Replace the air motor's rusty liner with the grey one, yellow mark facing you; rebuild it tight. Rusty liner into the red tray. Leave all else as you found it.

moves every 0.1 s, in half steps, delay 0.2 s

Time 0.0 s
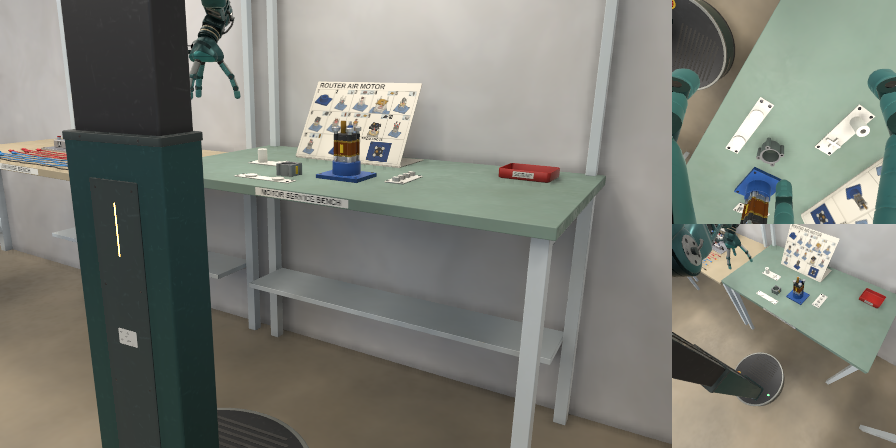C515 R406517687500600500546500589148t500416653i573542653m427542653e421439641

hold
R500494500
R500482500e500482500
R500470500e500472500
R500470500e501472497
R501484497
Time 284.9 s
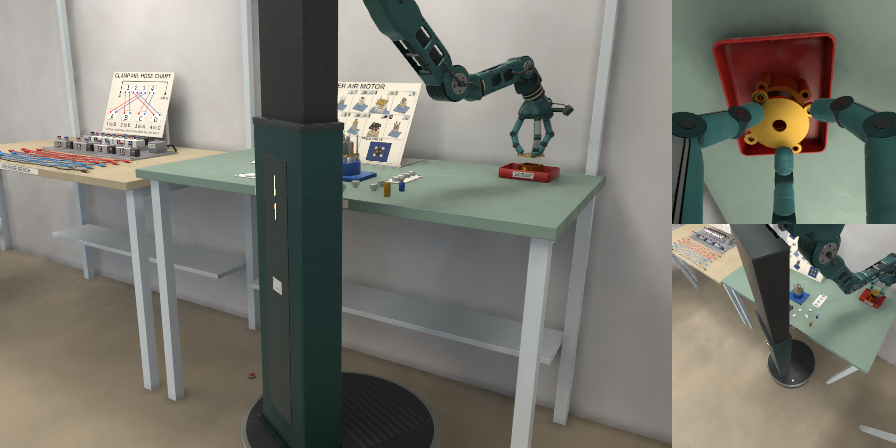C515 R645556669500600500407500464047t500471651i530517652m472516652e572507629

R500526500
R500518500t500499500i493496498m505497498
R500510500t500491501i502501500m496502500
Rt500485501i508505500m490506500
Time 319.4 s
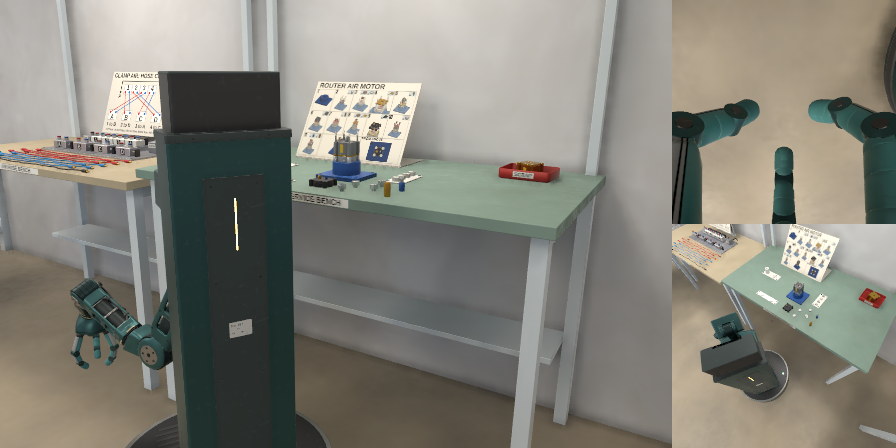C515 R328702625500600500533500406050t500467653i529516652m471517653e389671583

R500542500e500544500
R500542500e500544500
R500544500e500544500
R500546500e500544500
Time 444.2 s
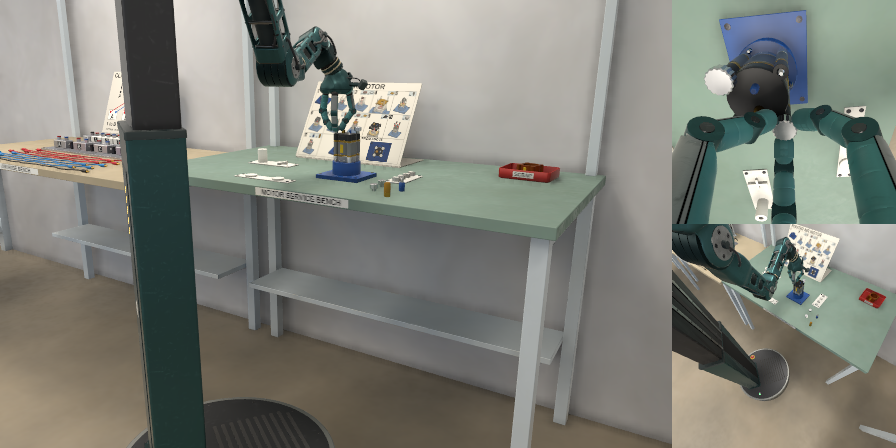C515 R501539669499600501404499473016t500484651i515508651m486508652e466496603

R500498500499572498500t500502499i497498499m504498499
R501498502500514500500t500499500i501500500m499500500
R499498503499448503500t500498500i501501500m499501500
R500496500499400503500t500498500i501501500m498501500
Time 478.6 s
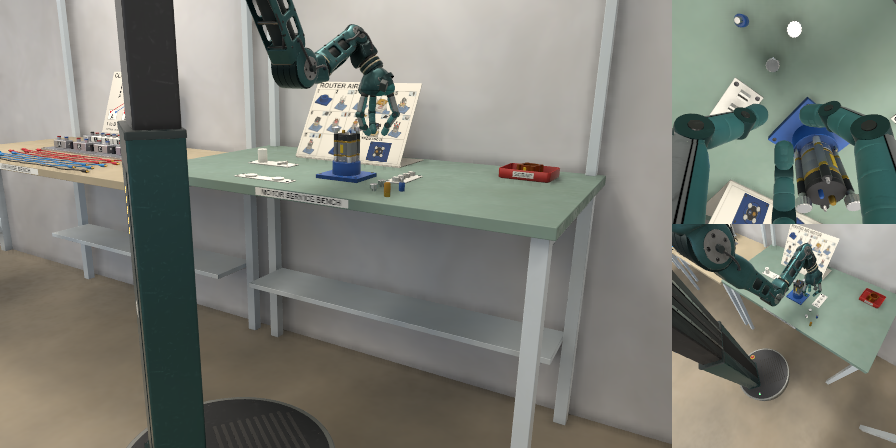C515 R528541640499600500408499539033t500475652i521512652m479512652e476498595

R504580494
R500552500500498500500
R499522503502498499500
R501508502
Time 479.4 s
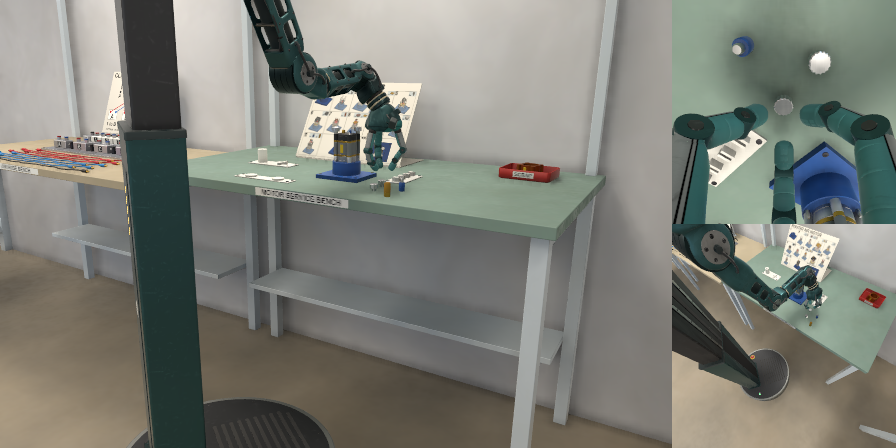C515 R532561636500600500406500534033t500475652i521512652m479512652e475501589

R499536498500502500500
R501540497
R502534499
R500526500t500503500i499499501m501499501
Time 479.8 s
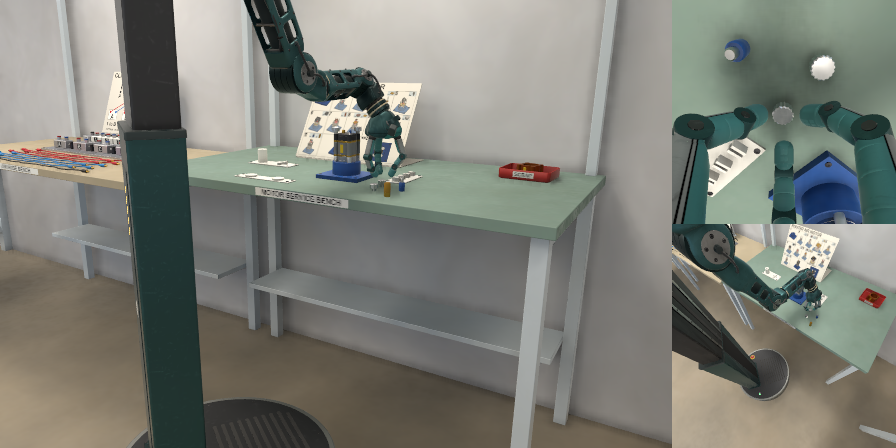C515 R532566636500600500406500535033t500475652i521512652m479512652e475501589

R500516500499500498500t500505500i494497501m506497501
R500508500t500505500m508495500
Rt500505500i495497500m505497500
Rt500505500i496498500m504498500
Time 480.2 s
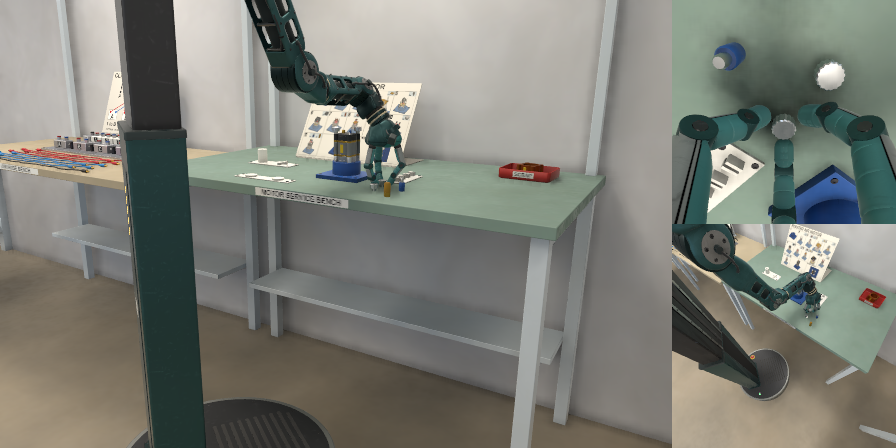C515 R532571635500600500406500535026t500479652i519511653m481511653e476500590

Rt500503499i495497498m504498498
Rt500507496i489494494m510494494
Rt500511494i484491490m516491490
Rt500511494
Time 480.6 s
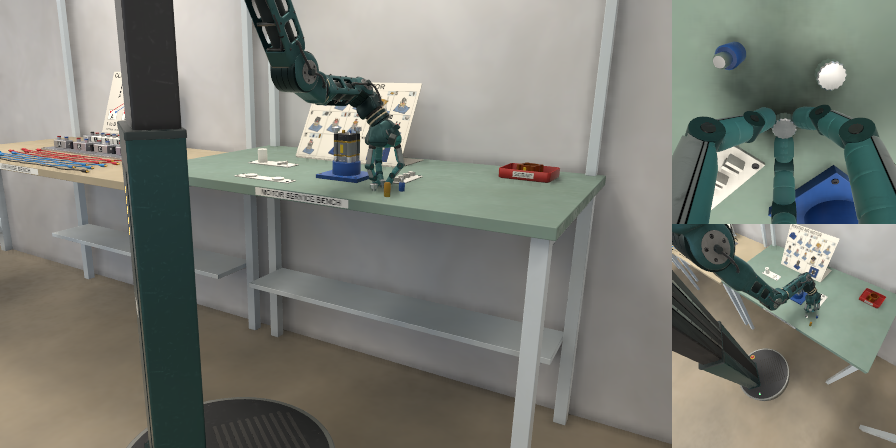C515 R532571636501600500406501535018t500483652i515509653m486508653e476500590

R500498500i485491491
R500486500500494500500
R500468500500488500500
R500436500500476500500
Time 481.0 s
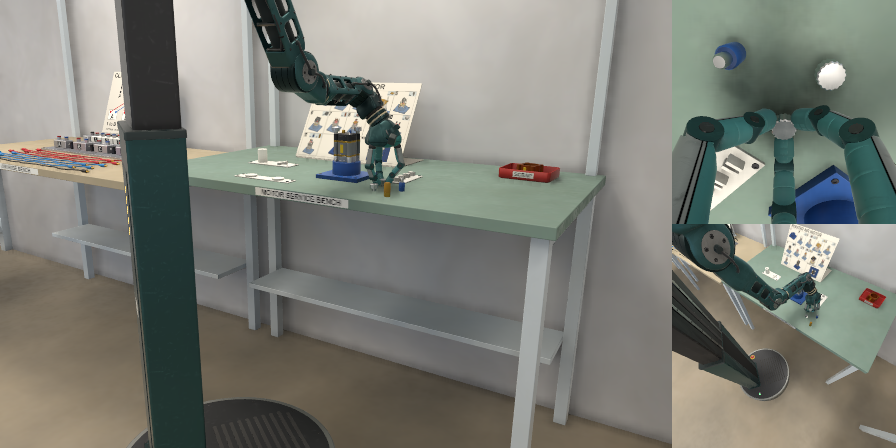C515 R532571636501600500406500535015t500484651i514508652m487508652e476500590

R499406503500462500500
R494384508500448500500
R488374521500440500500
R475382544499434503500
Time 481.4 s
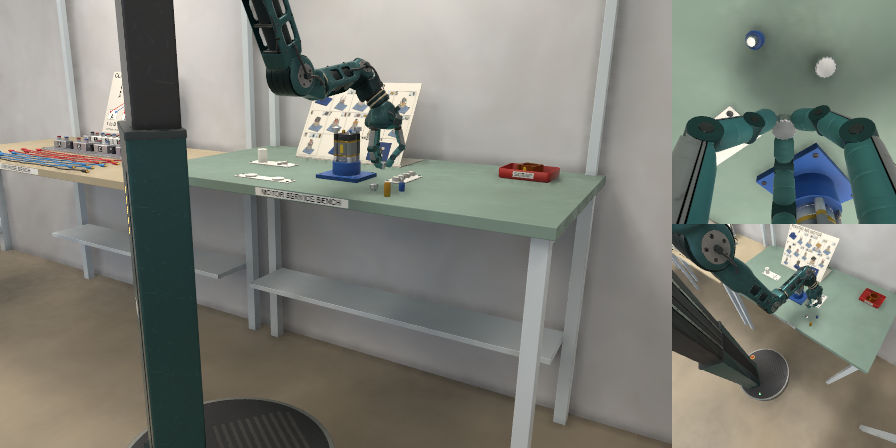C515 R532556636501600500401501515015t500484651i514508652m487508652e474502587

R462398570498428501500
R447430594498430501500
R439458609500434500500
R434482617501440502500
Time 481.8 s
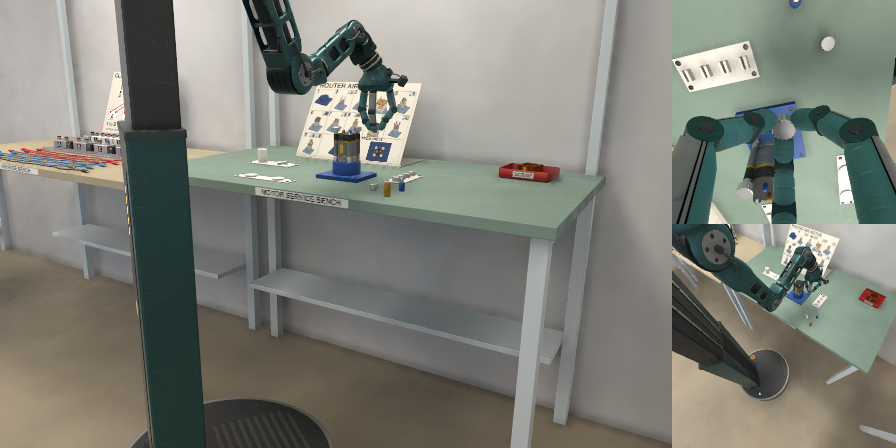C515 R526534646501600500405501468015t500484651i514508652m487508652e474501589

R436496616501444502500
R440508604501450502500
R449518589503454501500
R469528553503466501500
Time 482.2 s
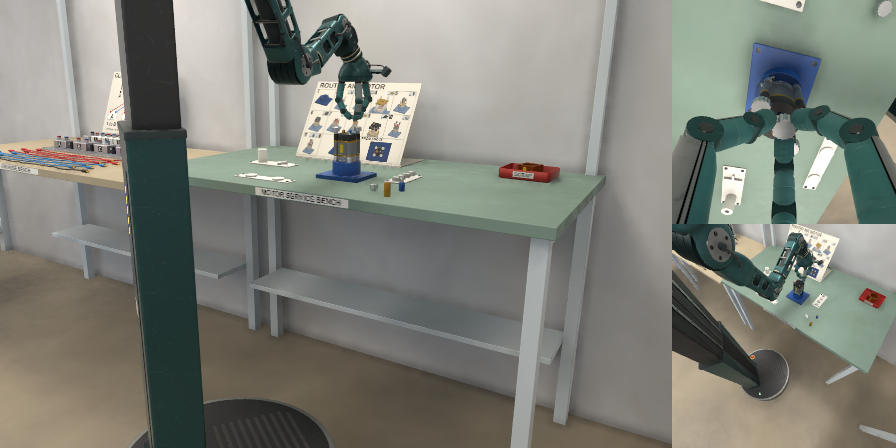C515 R513530670501600499427500432015t500484651i514508652m487508652e473496600

R490530520503480501500
R500522500502492499500
hold
R501502497
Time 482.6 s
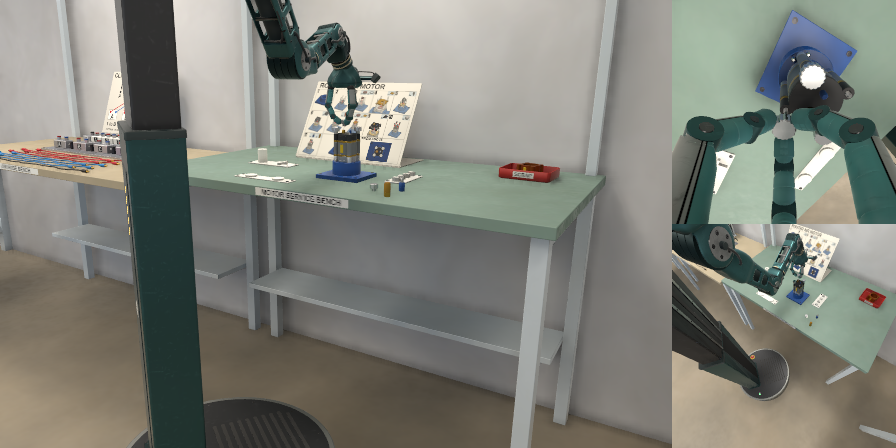C515 R507535679500600500443500418015t500484651i514508652m487508652e472493606

hold
R500502500501500502500
R502504499
R501508497
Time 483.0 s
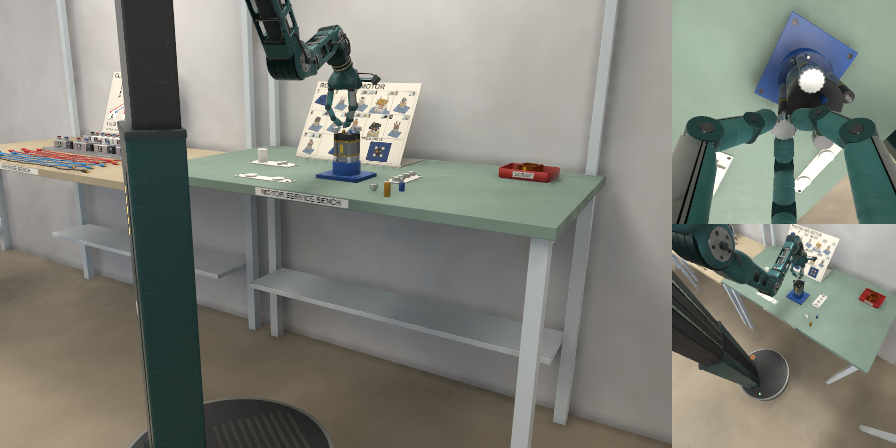C515 R507536679501600500443500418015t500484651i514508652m487508652e472494605

R501508497
R500508500
R500508500
R500508500
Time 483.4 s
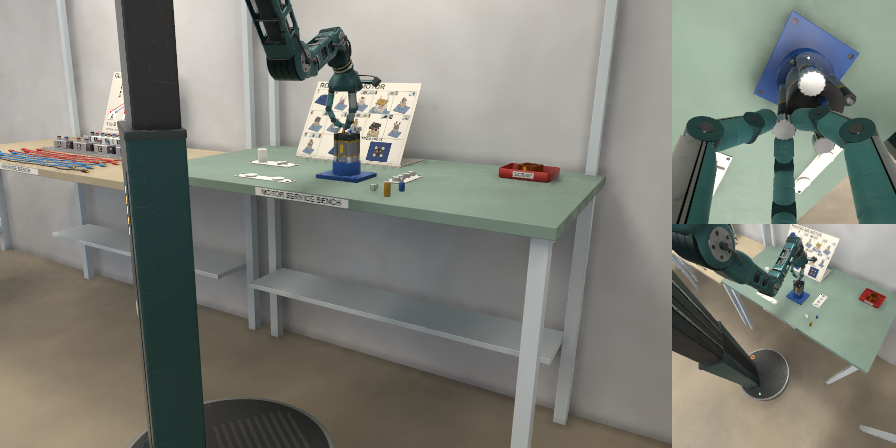C515 R507537679500600500443500418015t500484651i514508652m487508652e472494605

R502506499
hold
hold
R502504499498548501500
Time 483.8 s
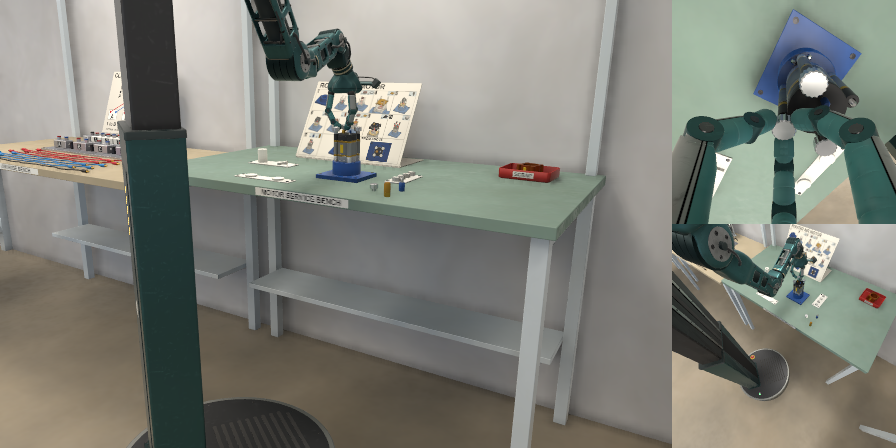C515 R507538679500600501443500418015t500484651i514508652m487508652e472494604

R502504499498598501500
R500504500500622500500
R500504500499626498500
R502502499497626499500
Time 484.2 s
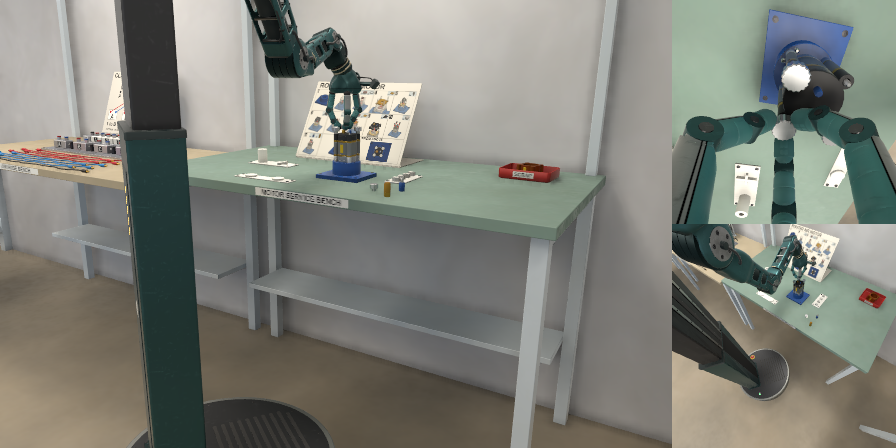C515 R507538679499600500421499439015t500484651i514508652m486508652e471492607

R502502499498622501500
R502502499499608498500
R502502499497594499500
R502502499498580501500t500507497i489493494m511493494
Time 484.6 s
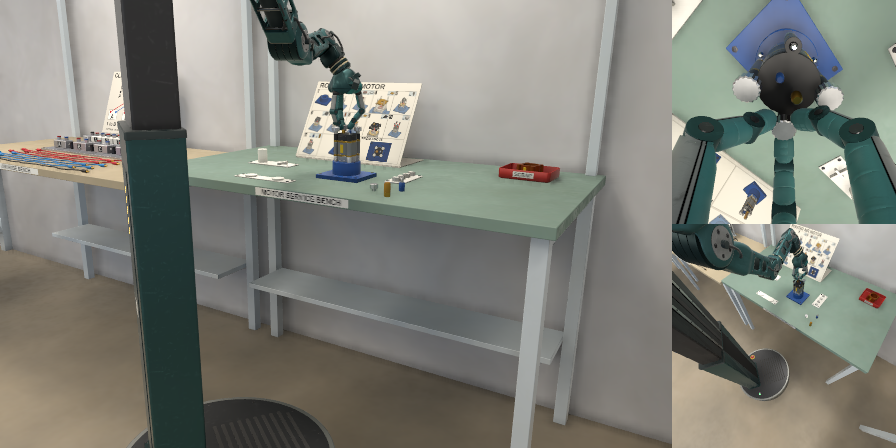C515 R507538679499600501402499521015t500484651i514508652m487508651e471482619

Rt500503499i496497498m504498498
R502500499500504500500t500499500i501500500m499500500
R502498499500458500500t500499500m499501500
R500498500500426500500t500498500i501501500m499501500
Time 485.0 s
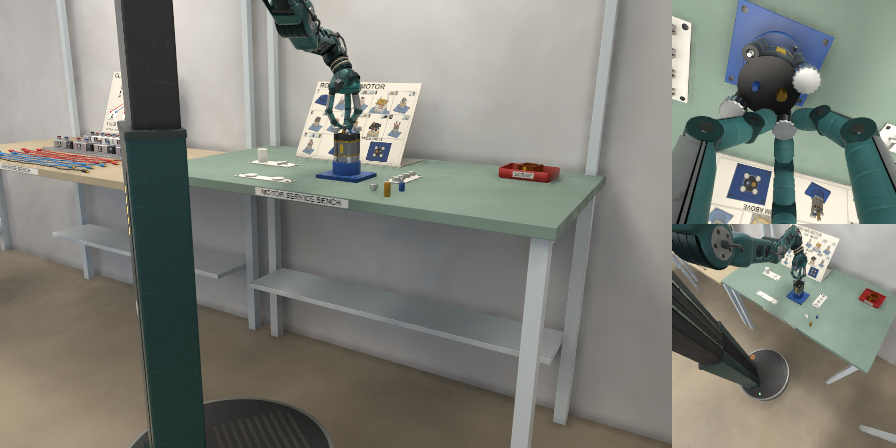C515 R507538679500600500427500568016t500483651i515508652m486508652e475468629

R499496498500406500500m499501500
R499496498500392500500
R501498497502384499500
R501500497502380499500i501501500m499501500
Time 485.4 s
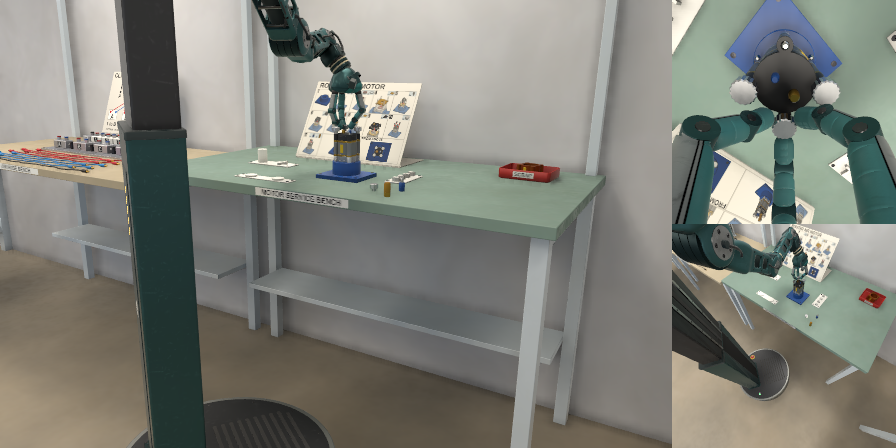C515 R507538679499600500403500522021t500481651i517510652m484509652e471480621

R501502497502380499500
R502502499500380500500m499501500
R503502501502402499500t500503501i497498500m503498500
R501502502t500498501i499500500m500500501
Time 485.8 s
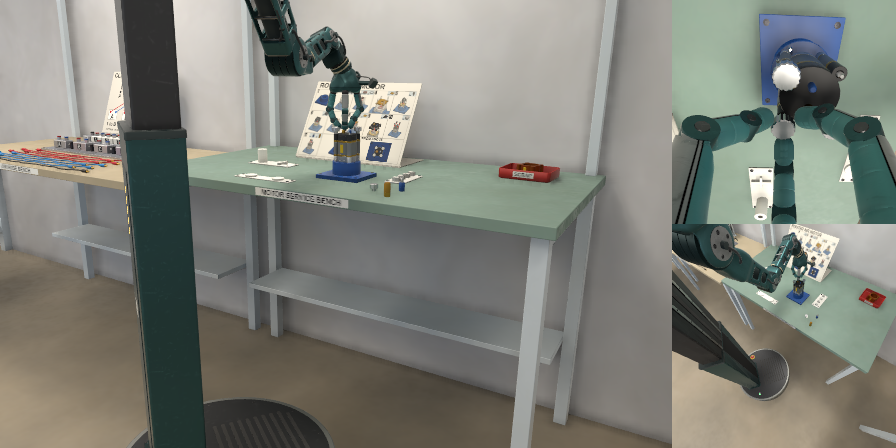C515 R507538678500600500418499442022t500481651i517510652m483510652e470491609

R500504500t500503498i494496497m506496497
R500502500500506500500t500507496i489494494m512493494
R499502498500528500500t500511495i486492492m515491491
R500500500500570500500t500507498i490494495m512493494
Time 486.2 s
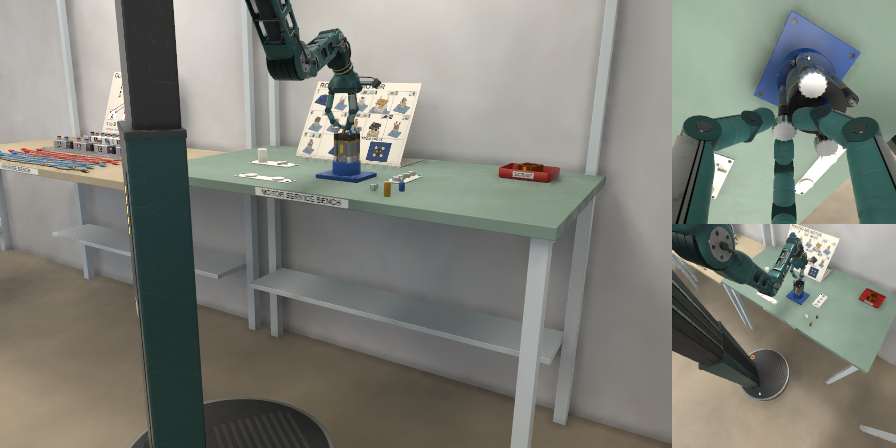C515 R507538679500600500441500419020t500481652i515509652m484509652e472494605

R500500500500604500500
R500500500500618500500t500507497i489494495m512493494
R500500500500620500500t500508496i487493493m514492492
R501500502498620501500t500509496
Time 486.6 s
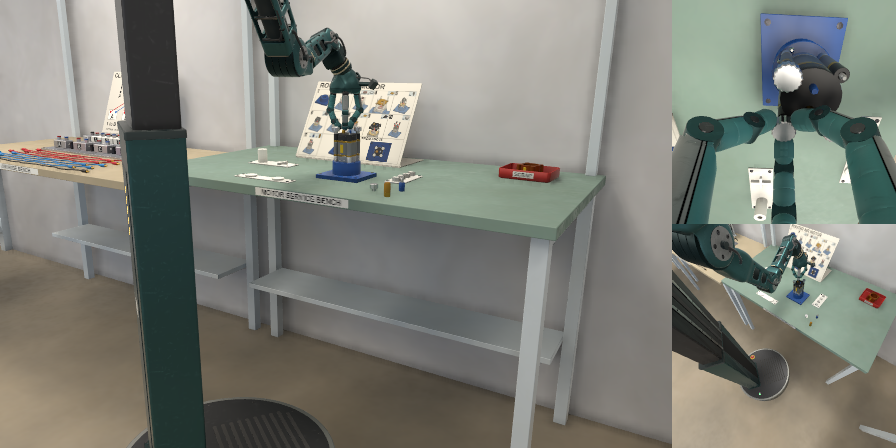C515 R507539679500600501409500460016t500484651i514508651m485509651e470492608

R501500502498614501500
R501498502499600498500
R501500502499588498500
R501500502500566500500
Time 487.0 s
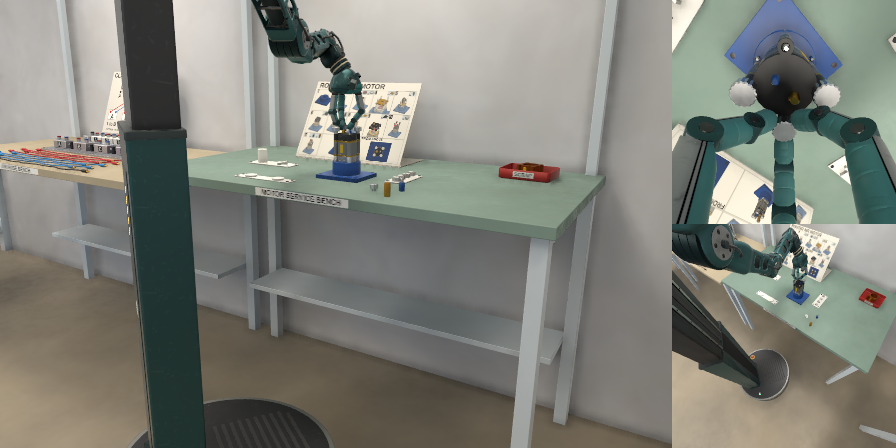C515 R507539679500600500405499530016t500484651i514508651m485508651e471480621

R502498499501534502500
R503498501501510502500
hold
hold
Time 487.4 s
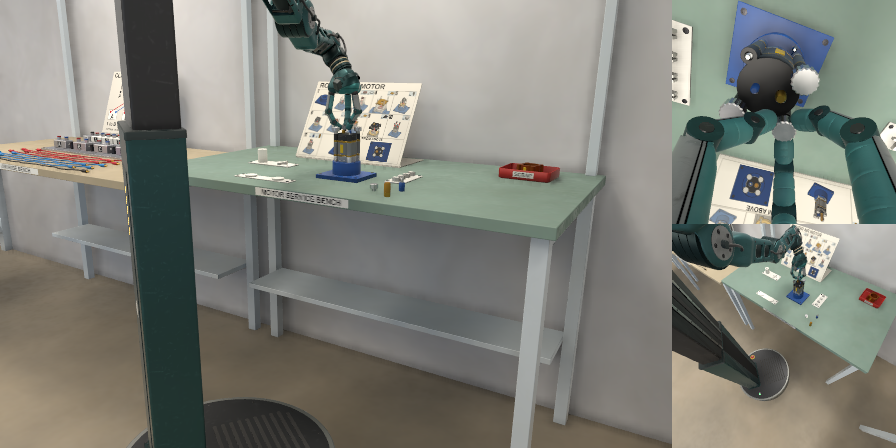C515 R507539679501600500429500570016t500484651i514508651m485508651e475468629

hold
R502500499500494500500t500504498i493496497m507496497
R502498499500482500500t500501500i499500500m501500500
R501498502501452502500t500499500i501500500m499500500
R501496502501420502500t500498500i501501500m499501500
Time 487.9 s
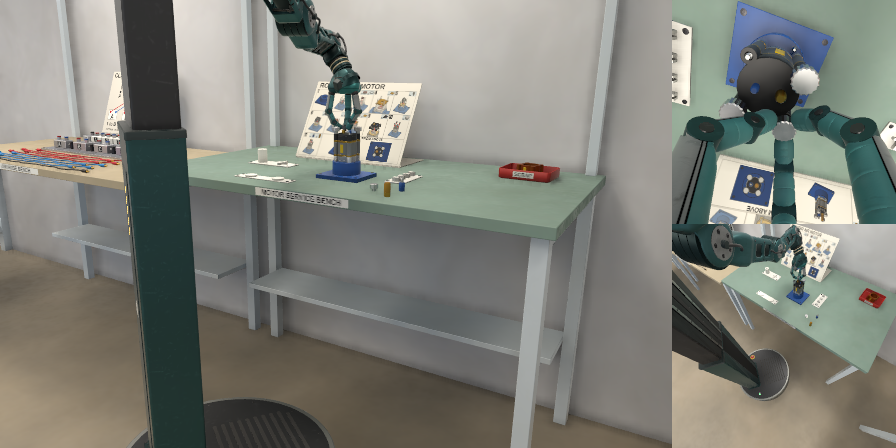C515 R507539679500600500428501570016t500484651i514508651m485508651e475467629

R500496500502398499500m499501499
R499498498502388499500i500500499
R499502498500382500500
R501502497500380500500
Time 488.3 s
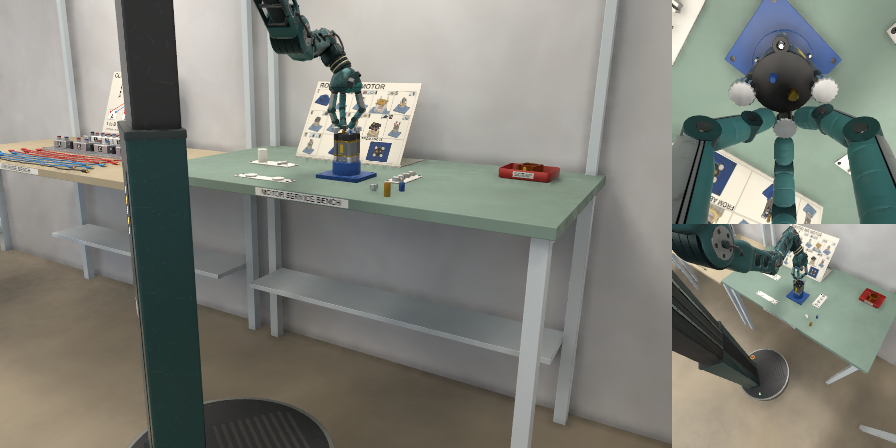C515 R507538679500600500404500528021t500482651i517510652m484509652e471480621

R501502497500380500500
R501502497502380499500t500498501i502501501m498501501
R502502499502412499500t500502501i498499501m502499501
R502502499t500503501m502499501
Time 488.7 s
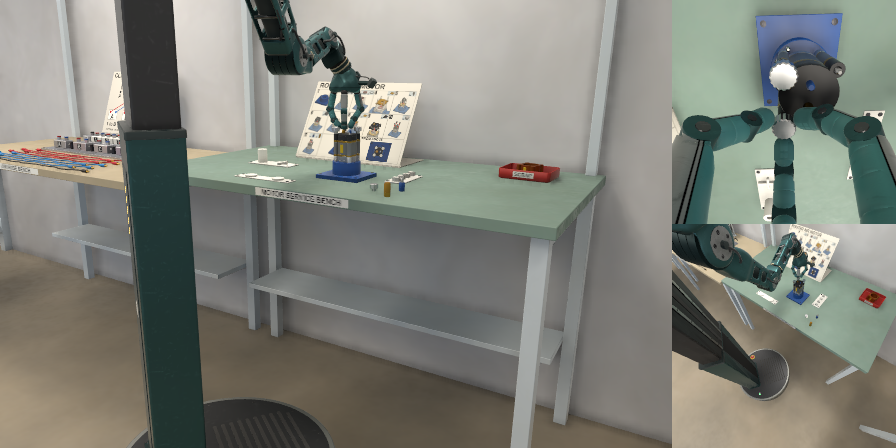C515 R507538679500600499415499447021t500481651i516509651m483510651e470491609

R500502500i497498500m503498500
R498502501501506502500t500501499i498499499m503498499
R500502500501536502500t500505497i494496496m507496496
R499502498500578500500t500508496i490494494m510494494
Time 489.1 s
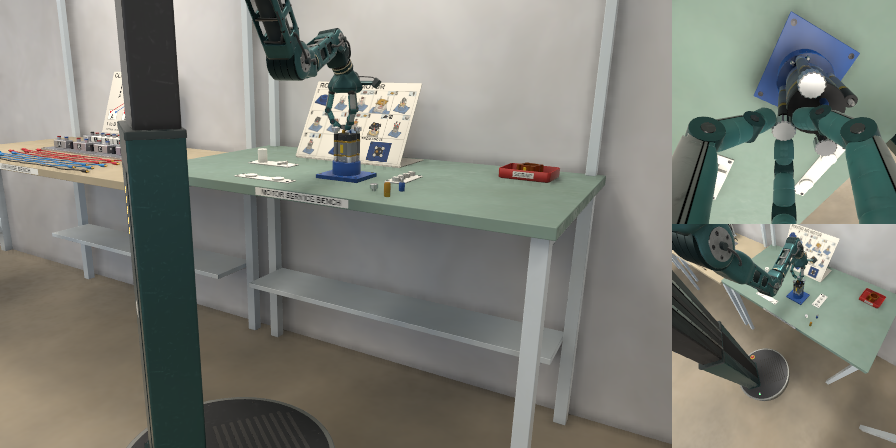C515 R508538679500600500441500419019t500483653i515509652m484510653e472494605

R500502500498608501500
R498500501498620501500t500509496i490494495m511494494
R500500500499622498500t500510495i489493494m512493494
R501500502499620498500t500511495i487492493m513492493
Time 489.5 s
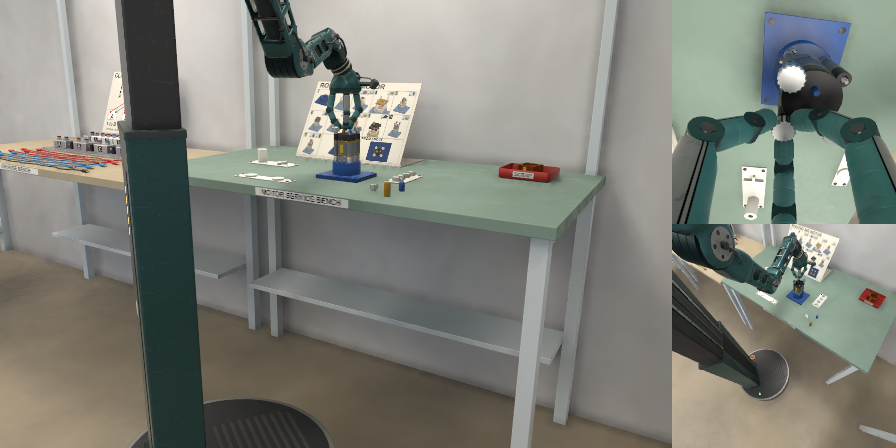C515 R507539678499600500411499454016t500484652i514508651m485509651e470491609

R501500502499610498500
R501498502500598500500
R501500502500586500500t500509496i488493494m512493494
R503500501498556501500t500504498i495497497m506497497
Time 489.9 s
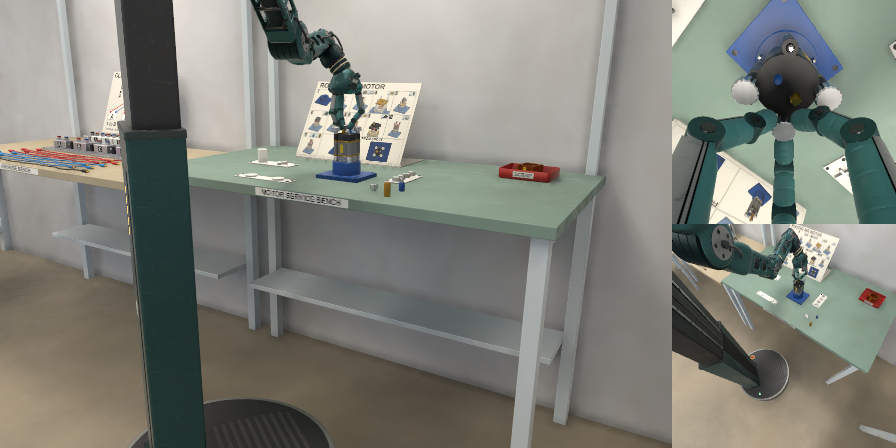C515 R507539678500600500406500534016t500484651i514508651m485508651e471480621

R502498499498518501500t500499500i500500499m499500500
R503498501501470502500i501500500
R501496502501430502500t500498500i501501500m499501500
R500496500501402502500m498501500
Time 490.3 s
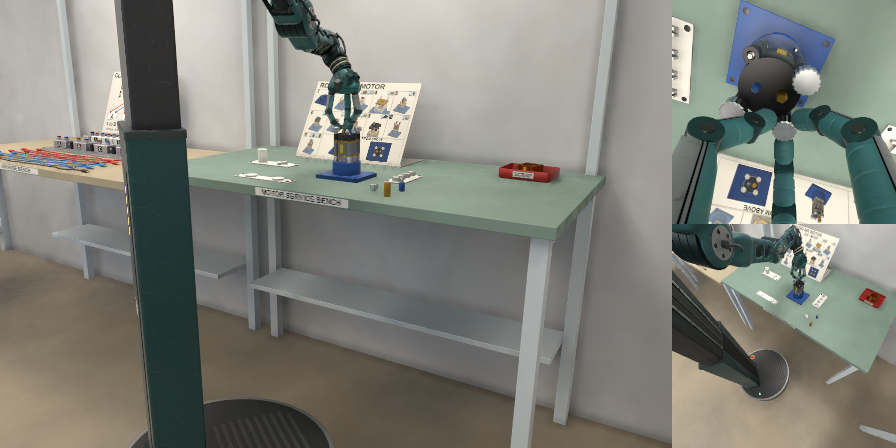C515 R507538679501600499427501568018t500483652i515508651m485509651e474468629

R499498498501390502500
R499500498500382500500m499500500
R499500498502380499500
R501502497502380499500m501500500
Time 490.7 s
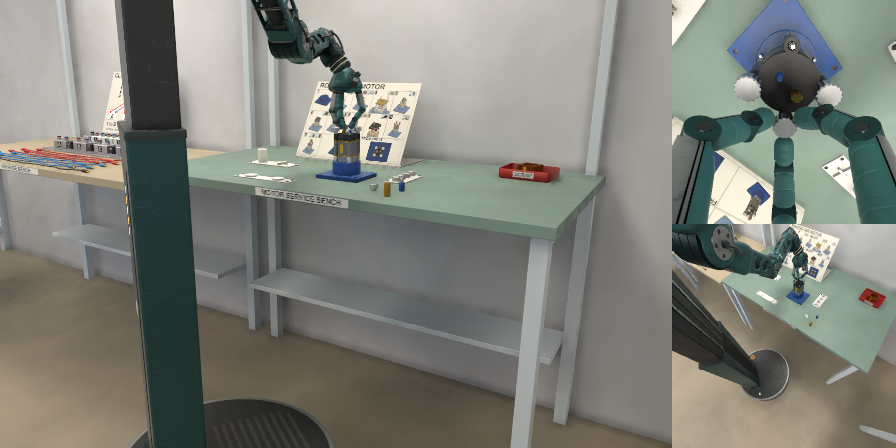C515 R507538679499600500401499514021t500481652i516509652m483510651e471483618

R501502497500380500500
R502502499502400499500t500503501i498499501m502499501
R503502501502444499500t500499501m502499501
R502504499500486500500t500499501i500500501m501500501
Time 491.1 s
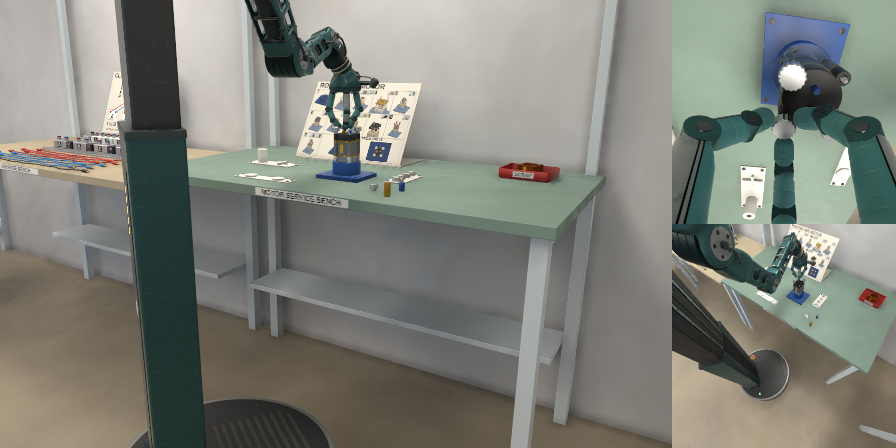C515 R507538679500600499424499435021t500481652i516509651m483510651e471493607

R500504500500504500500t500503498i496498497m505497497
R499502498500524500500t500509496i491495494m510494494
R499502498501566502500t500512494i485492491m515491491
R500500500501602502500t500508496i491495495m510494494
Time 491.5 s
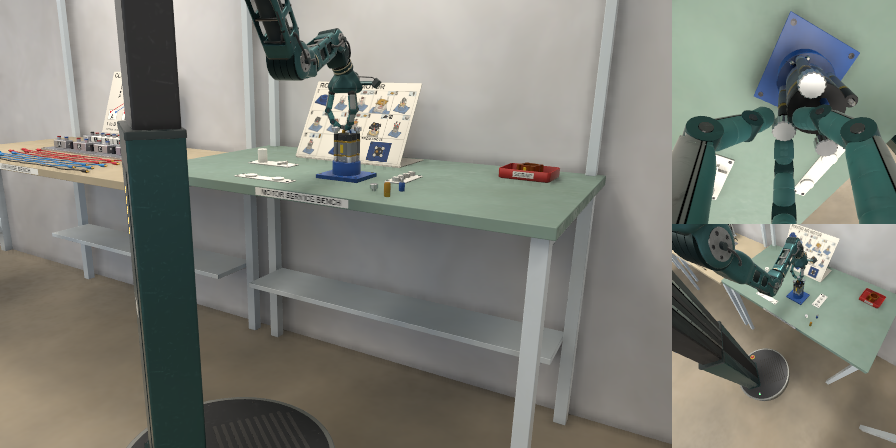C515 R508538679500600500440500420019t500482652i515509652m484509653e472494605

R500498500500618500500m510494495
R498498501497620499500t500508496i490494495m511493494
R501498502497620499500t500510496i488493494m513492493
R501498502500616500500t500510495
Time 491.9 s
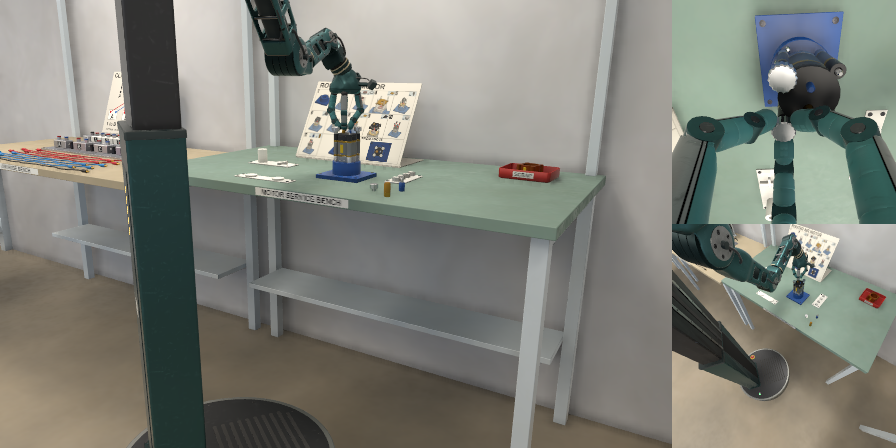C515 R507539678499600501405499468016t500484651i514508651m485509651e470490610

R501498502500602500500i487493493
R501498502500588500500
R503498501500568500500
R503498501500538500500
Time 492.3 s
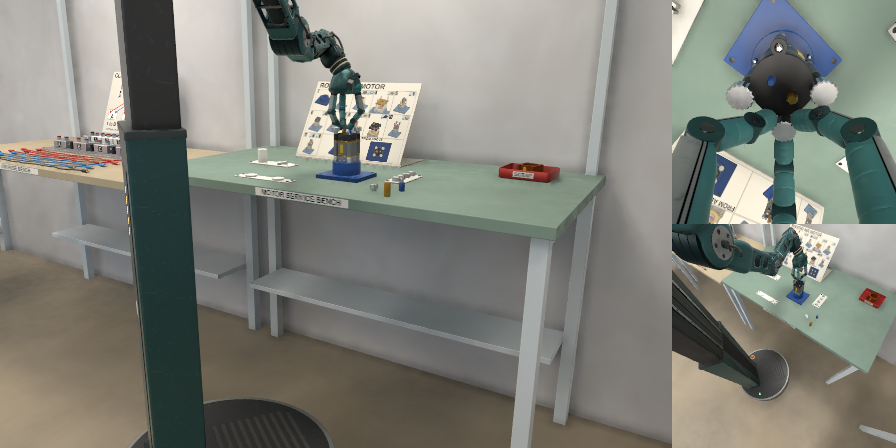C515 R507539679500600500411500545016t500484651i514508651m485508651e472477623

hold
hold
hold
R503498501500494500500t500506497i493496496m508496496
